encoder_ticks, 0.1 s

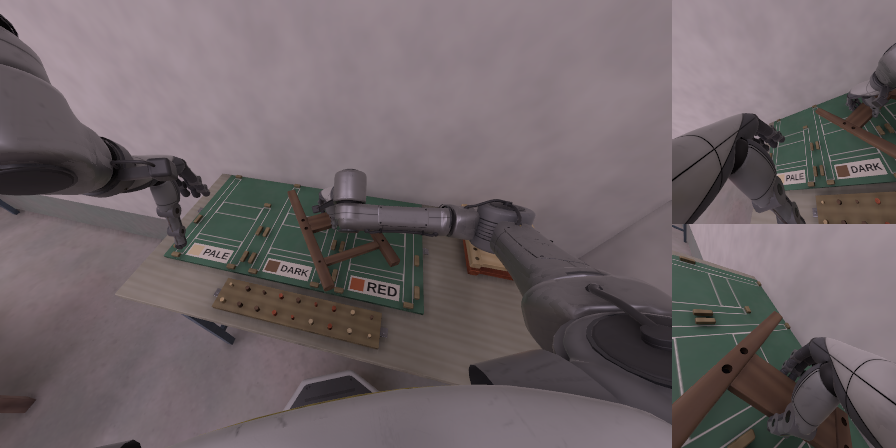R joints 49 40 -65 115 28 -78 69, 619 -77 82, -3 0 -100, 98 21 -3, 54, tips 13 14 134, 25 84 135, 6 84 135, -11 85 131. L joints 66 66 -30 137 -106 106 -106, 447 193 340, 0 0 -100, -100 0 0, 104, tips 9 10 133, 25 -112 135, 6 -113 135, -11 -113 131. Torso joints 755. Base. Camera 132 -13 637, 63 -11 -77, -17 -98 0
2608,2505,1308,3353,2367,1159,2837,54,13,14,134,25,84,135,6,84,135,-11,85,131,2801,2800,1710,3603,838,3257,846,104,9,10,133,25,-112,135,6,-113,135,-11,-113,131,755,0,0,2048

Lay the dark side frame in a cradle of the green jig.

2648,2409,1299,3259,2340,1069,2948,39,16,58,121,23,59,129,7,71,132,-11,79,130,2799,2801,1711,3604,838,3256,847,104,9,10,133,25,-112,135,6,-113,135,-11,-113,131,755,0,0,2048
